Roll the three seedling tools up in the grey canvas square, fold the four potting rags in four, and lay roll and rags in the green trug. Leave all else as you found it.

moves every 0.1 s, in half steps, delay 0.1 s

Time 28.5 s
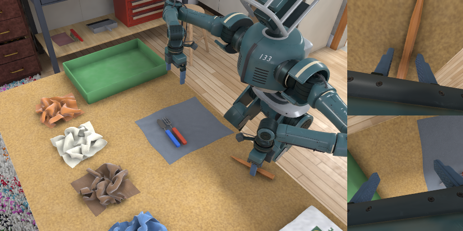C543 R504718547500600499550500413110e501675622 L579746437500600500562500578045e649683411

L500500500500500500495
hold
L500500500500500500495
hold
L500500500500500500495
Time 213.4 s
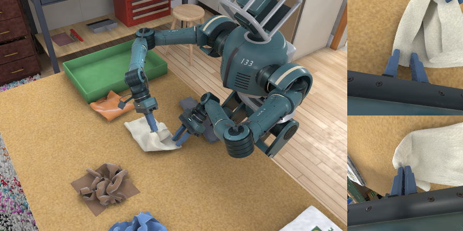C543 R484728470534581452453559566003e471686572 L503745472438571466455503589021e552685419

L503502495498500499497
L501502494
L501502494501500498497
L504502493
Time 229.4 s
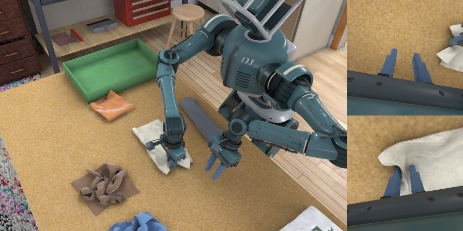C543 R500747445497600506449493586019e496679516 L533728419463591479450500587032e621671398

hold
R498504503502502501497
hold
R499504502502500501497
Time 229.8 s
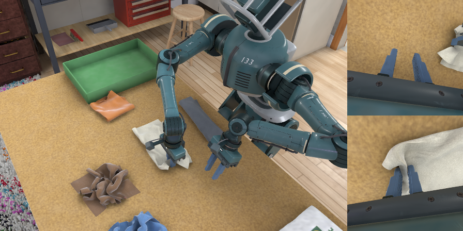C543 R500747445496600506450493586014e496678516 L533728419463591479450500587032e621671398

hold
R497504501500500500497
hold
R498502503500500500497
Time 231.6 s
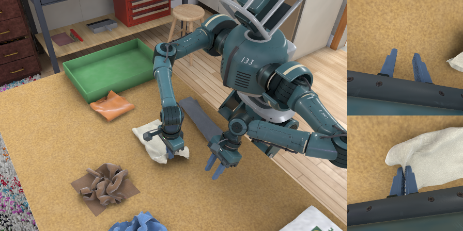C543 R499737446498600503449496586004e493673519 L533728419463591479450500587032e621671398

hold
R494480510493500496500
R488458521488500493500
R484450528486500492500
R483456529486500492500
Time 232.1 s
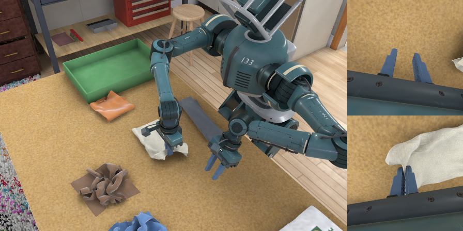C543 R497732449502600498449503586004e487669527 L533728419463591479450500587032e621671398

R479460536483500490500
R475464543481500489500
R472472548479500488500
R472482548480500486500
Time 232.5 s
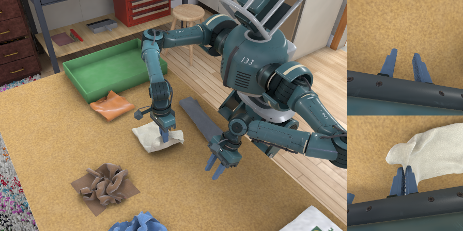C543 R492723458509598484450518585004e477668544 L533728419463591479450500587032e621671398

R470488552479500485500
R469494554479500485500
R471502553478500487500
R471508550476500486500
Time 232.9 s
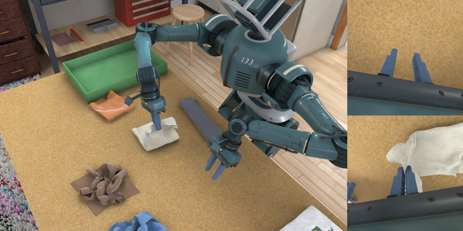C543 R486721468518594470452535581004e472671559 L533728419463591479450500587032e621671398

R471518550479500485500
R473524547479500485500
R476530541481500489500
R477534540483500490500
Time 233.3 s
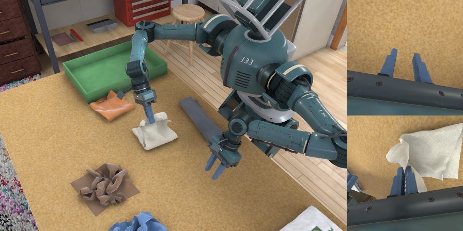C543 R479725480528584453458555572004e472682582 L533728419463591479450500587032e621671398

R481538533484500491500
R485538526486500492500
R488538521491500495500
R490540517495500497500
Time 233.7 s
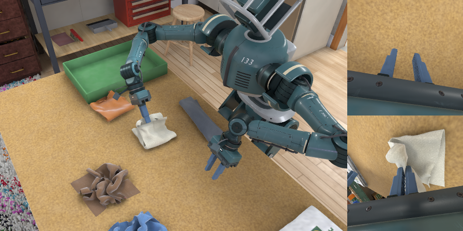C543 R476732486532577445461564566004e473688590 L533728419463591479450500587032e621671398

R493540512497500498500
R496536507497500498500
R498522503
R499506502
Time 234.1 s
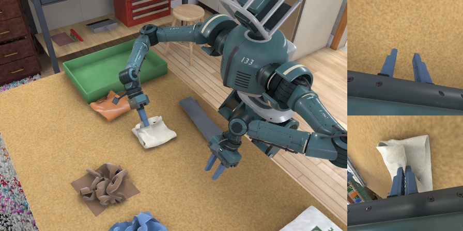C543 R474741489534574442462567564004e475693593 L533728419463591479450500587032e621671398

hold
hold
R501498498502500501540
R501496498502500501540
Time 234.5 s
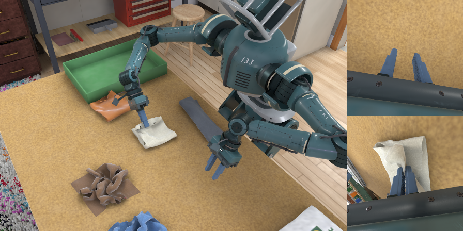C543 R474741489534575442462567564009e475693593 L533728419463591479450500587032e621671398

R501496498502500501539
R501496498502500501500
R501494498502500501500
R501494498502500501500
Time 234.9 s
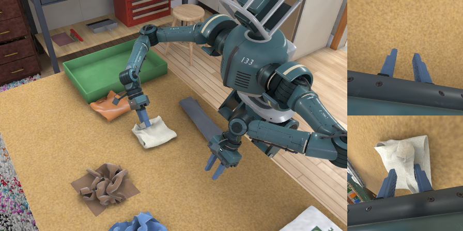C543 R474740489533575443462566565045e475692593 L533728419463591479450500587032e621671398

R500496500502500501500
R500498500502500501500
R500498500502500501500
hold
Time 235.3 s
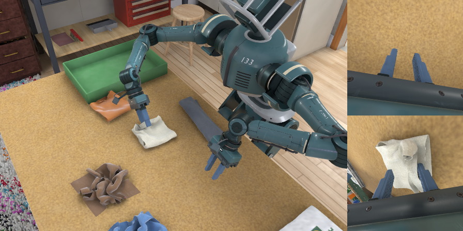C543 R474739488532576444461565566048e474692592 L533728419463591479450500587032e621671398

hold
hold
R498498503505500503512
R495496509512500507500
R494496510514500508500e493474492
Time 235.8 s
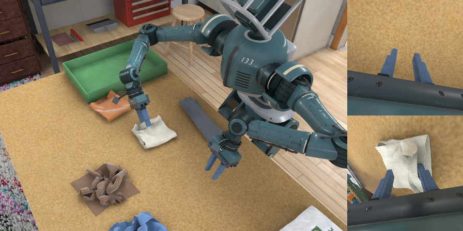C543 R474739489532578446461563567050e474691592 L533728419463591479450500587032e621671398

R497500510514500508500 Le499494502
R497504505519500511500
R497506505524500514500
R497510505528500516500
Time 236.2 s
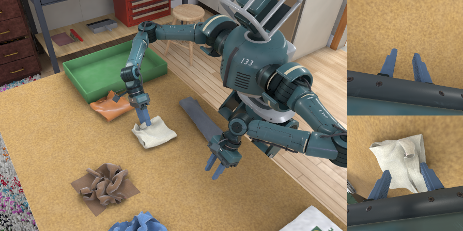C543 R473739491525587457456549575060e472685587 L533728419463591479450500587032e621670398

R498510503529500517500
R496510502529500517500
R498510503529500517500
R499508502529500517500
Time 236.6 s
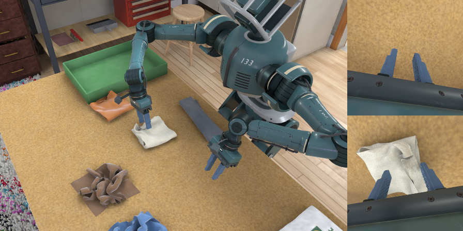C543 R472741491515596475452529582060e471681580 L533728419463591479450500587032e621670398

R499506497528500516500
R501506498528500516500
R500506500526500515500
R498502503521500512500
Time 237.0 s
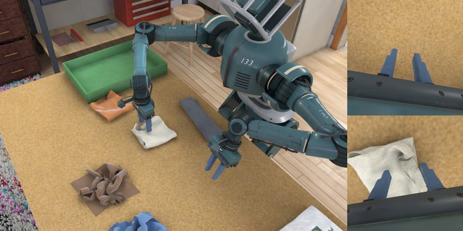C543 R472743491501600499449502586060e471676565 L533728419463591479450500587032e621670398

R495500509516500509500
R491498516510500506500
R489498519507500504500
R489498523505500503500
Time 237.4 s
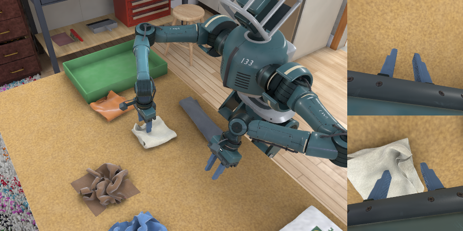C543 R471743493495600508450490586060e472675563 L533728419463591479450500587032e621670398

R489498523505498503500
R488498521
R489500519
R489500519
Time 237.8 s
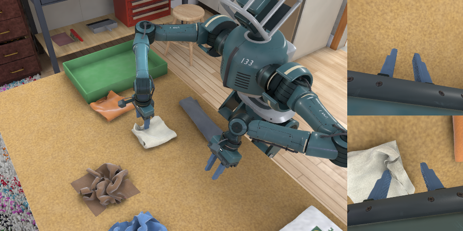C543 R469743498493599512449486585060e471674566 L533728419463591479450500587032e621670398

R490500517
R490502517
R490502517
R494502510
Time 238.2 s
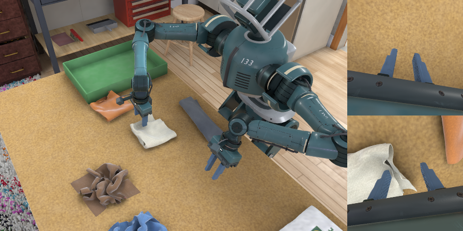C543 R466743502493599512449486585060e471674570 L533728419463591479450500587032e621670398

hold
hold
hold
hold
R508500491502500501492
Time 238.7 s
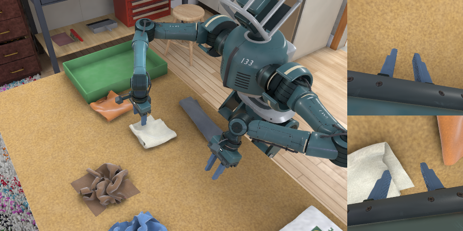C543 R466743503493599512449486585060e471674571 L533728419463591479450500587032e621670398

R515500483
R515500483
R511502485502500501492
R506504490
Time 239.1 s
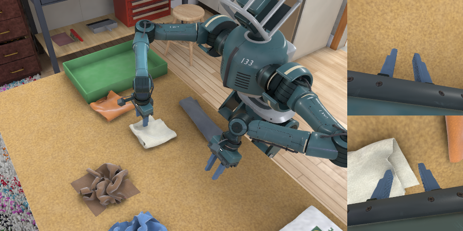C543 R468743500492599513449485585048e471674568 L533728419463591479450500587032e621670398

R504506493500502500496
R502508497
R502510497500500500500
R501508498
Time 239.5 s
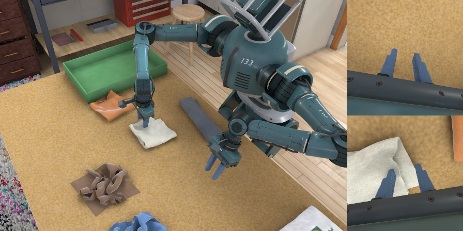C543 R469745499492599513450485585041e471675566 L533728419463591479450500587032e621670398

hold
hold
R499502502
R498502503
R496502507
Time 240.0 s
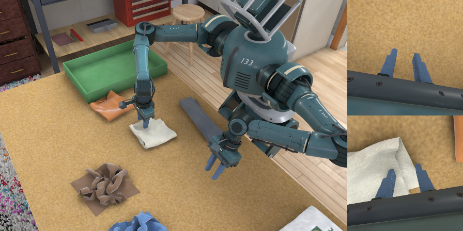C543 R469745499492599513450485585041e471675565 L533728419463591479450500587032e621670398

R493502512
R490502517
R488502521
R485502526
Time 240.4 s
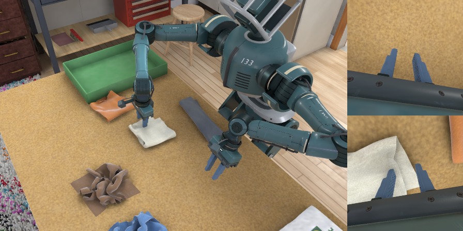C543 R468745501492599513450485585041e471675568 L533728419463591479450500587032e621670398

R483502529
R481500533e500492528
R479500536
R477500540
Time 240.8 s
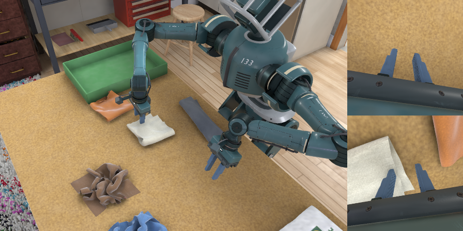C543 R464745507492599513450485585041e471675573 L533728419463591479450500587032e621670398

R479500541
R487500527
hold
hold
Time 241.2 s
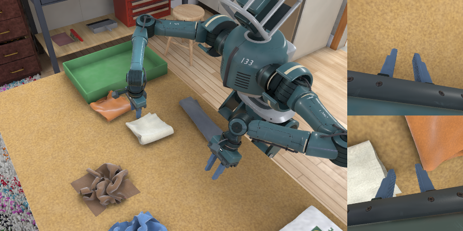C543 R460745515492599513450485585041e471674581 L533728419463591479450500587032e621670398

R500500500
hold
R498488499497500501495 L494500499
R498468499492500502500 L483502493499500502500
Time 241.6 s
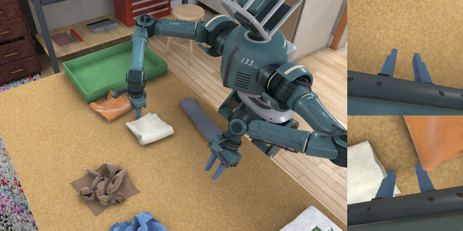C543 R460745515492599513450485585039e471674581 L532728418463591479450500587032e621670398

R498456499488500505495 L472502488
R498456499485500505495 L468502488499500502500
R496468491486500508500 L463504488499500502500
R494476478486500513500 L457504486498500503500
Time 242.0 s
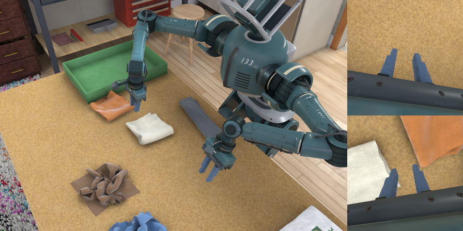C543 R459736514487599503451491586031e473671587 L525729416462590479450500587032e615669398

R493482457486498515500 L448504486500502504500
R492484435485498517500 L442504485500504504500
R489486415485498517500 L437504484499504506500
R486488401484500516500e495492432 L436506486499502506500
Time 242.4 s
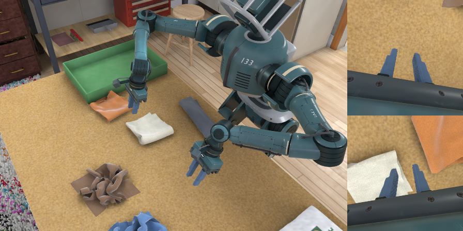C543 R458732504477597493450494587031e472670584 L515729413459589479452499588032e608668397

R486490392483500518500 L434506487500502504500
R486490392484498519500 L435506488500502504500e448490506
R486492397485498517500 L437504489500502504500
R485494406485500517500 L442504489500504504500
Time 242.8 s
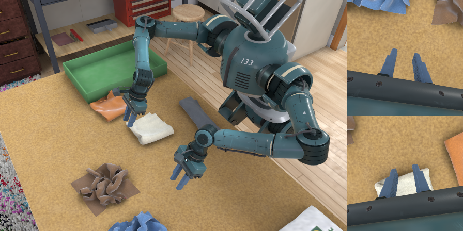C543 R455730481465592482450498587031e472669567 L500731411456587479454498589032e596667398

R487498419486500515500 L447506492500504504500
R489504427488500512500 L450506494500502504500
R489510431490500508500 L454506496500502504500
R490512434490500508500 L456508495
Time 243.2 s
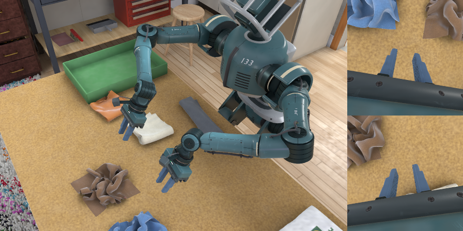C543 R452731461456586474450501587031e475672550 L488732409453586481456496590032e585668400

R491516437490500508500 L458508496501502503500
R490522438490500508500 L458508496501502503500
R489524440490500508500 L460506497498502503500
R490528441490500508500 L462508498498502503500
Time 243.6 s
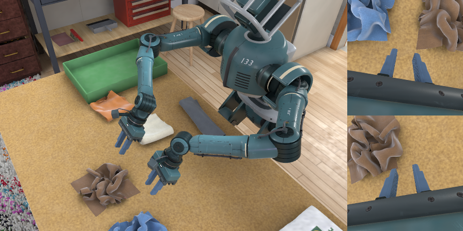C543 R450734449452582469450504587031e477676542 L479734408452586482457495590032e579670402

R493522457494500506500 L472506500
R496510479 L487502499
hold
hold
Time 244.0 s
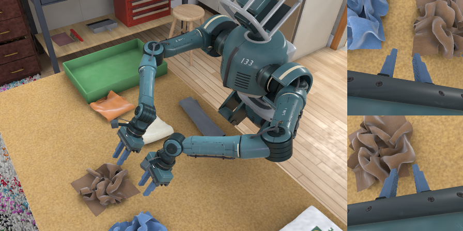C543 R449738441449579466450505587031e481680534 L475735408450585481458495591032e574671404

hold
R498514496
R496526491
R496530491
R497524494
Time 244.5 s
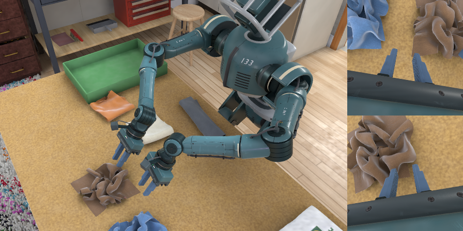C543 R448741440449579466450505587031e483683532 L475735408450585481458495591032e574671404

R499522497
R501516498
R501508498
hold
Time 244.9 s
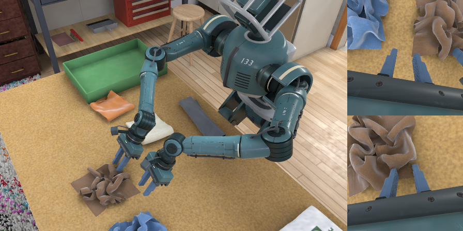C543 R448745440449579466450505587030e483685531 L475735408450585481458495591032e574671404

R500504500
hold
R500504500500500500497
R501504498
R502504497
R501504498500500500497
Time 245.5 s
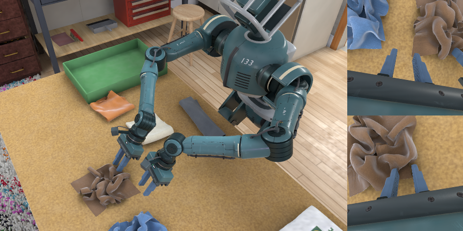C543 R448745439449579466450505587027e483685531 L475735408450585481458495591032e574671404

R502504497
R501504498500500500497
R502504497
R501504498501500498497
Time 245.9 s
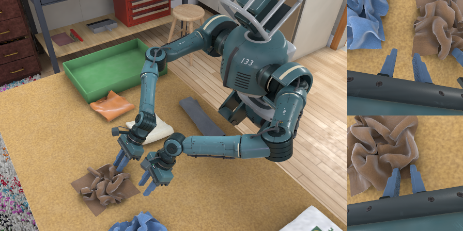C543 R449745439448578465450506587021e484685531 L475735408450585481458495591032e574671404

R502504497
R502504497500500500497
hold
R501504498501500498497
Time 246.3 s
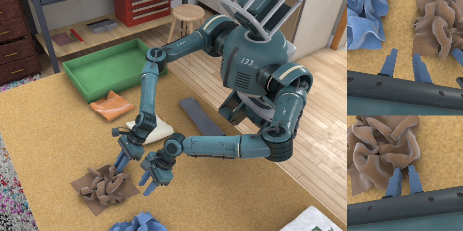C543 R449745438449578465450506587015e484685530 L475735408450585481458495591032e574671404

R502504497
R502504497500500500497
R502504497
R502504497500500500497
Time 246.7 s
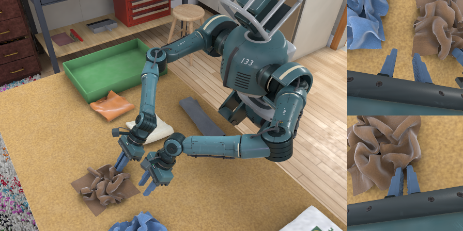C543 R449745437449578465450506587009e484685530 L475735408450585481458495591032e574671404

R503506495
R502506497499500497497
hold
hold
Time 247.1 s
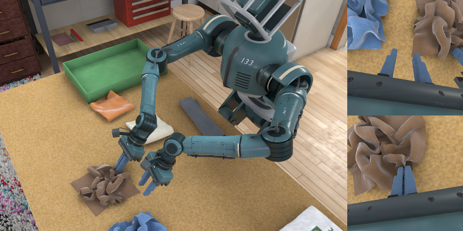C543 R449745437449578464450507587002e485685529 L475735408450585481458495591032e574671404

R503506499500500500506
hold
hold
hold
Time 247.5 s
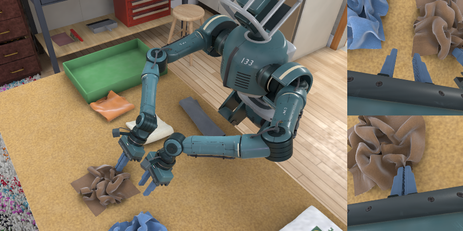C543 R450745437449578464451507587002e484686530 L475735408450585481458495591032e574671404

hold
R502494504
R501484510e491482511
R500480516501500498500e488480516
R500480521504500498500e488480516 Le500498500
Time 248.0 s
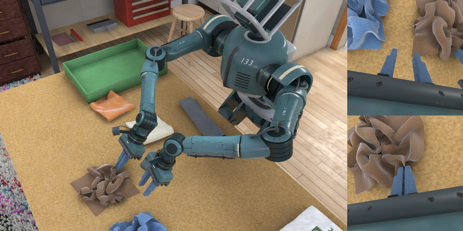C543 R450742439449579464450507586002e483683532 L475735408450585481458495591032e574671404

R499482522
R498482524503500499500
R497488529504500498500
R497492529
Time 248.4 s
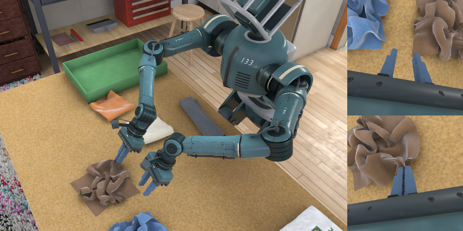C543 R449739444451580467450506587002e480679536 L475735408450585481458495591032e574671404

R499496518
hold
hold
hold
R500502512 L493504505502498501500
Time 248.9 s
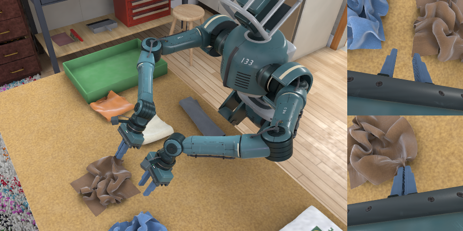C543 R449739446451581467450505587002e479679538 L475735408450585481458495591032e574671404

R502506524 L487508511
R500508528 L483510513500496500500
R502510524 L481510512
R501512522 L481514512500494500500
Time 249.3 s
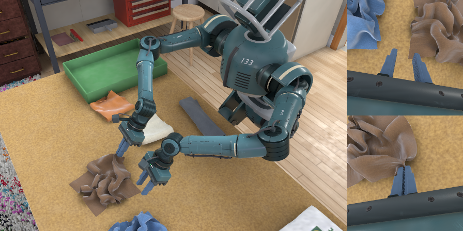C543 R449740451451580467450506587002e477679543 L472737411451585481456494589032e570672406

R501514519 L483514513500492500500
R499514518 L484516512500492500500
R500512516 L485516510500494500500
R499508509 L492510507500496500500
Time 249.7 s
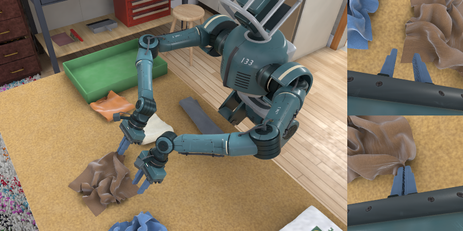C543 R450742455451581467450506587002e476680546 L468740413452585479452494587032e566673408

R501504503
L500500500
hold
R500500500501500498530
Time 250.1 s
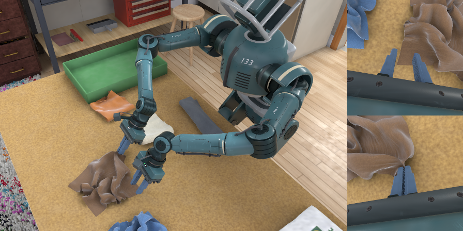C543 R450743456451581467450505587002e475680547 L467741414452585478450494586032e565674409

hold
R500498500
R499496502
R498496503
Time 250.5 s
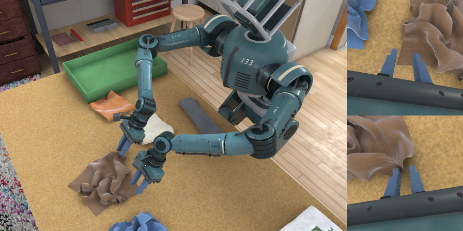C543 R450743456452581467450505587023e475680547 L467741414452585478450494587032e565674409

R501492505
R503486506
R504478509
R505472512
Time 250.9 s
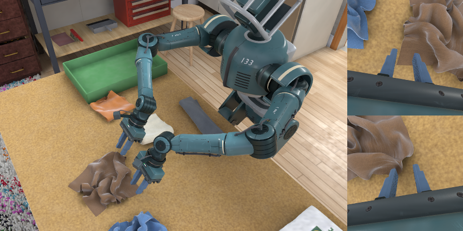C543 R450741457452581467450505587032e475678549 L467741414452585478450494587032e565674409

R506478510
R502490504
hold
hold
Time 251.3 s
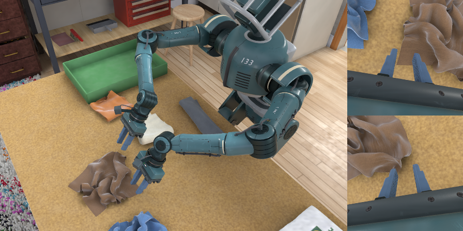C543 R451737459451581467450505587032e474676550 L467741414452585478450494587032e565674409

hold
L503508502
L504518505
L502522504
L501520503
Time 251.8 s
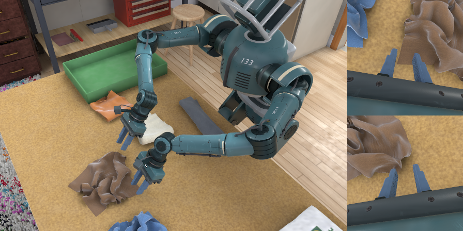C543 R451737459451581467450505587032e474676550 L468743414452585478450494586032e565675409

L500516500e496502502
L500512500e496498502
L500506500
hold
